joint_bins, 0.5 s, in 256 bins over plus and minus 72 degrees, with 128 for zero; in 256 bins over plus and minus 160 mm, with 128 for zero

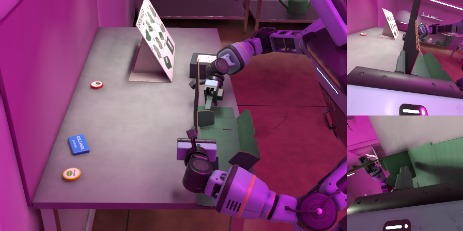R joints 76 65 -64 111 114 -36 38, 500 -187 44, 29 81 -50, -17 -47 -87, 0. L joints 78 27 -42 72 134 -70 -80, 577 65 150, -10 -99 0, -99 10 -3, 3. Torso joints 404. Base. Camera 742 1122 888, -8 -84 -54, -100 8 2

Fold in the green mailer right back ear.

137 121 110 140 56 154 208 1 128 128 128 128 128 128 128 0 127 128 128 128
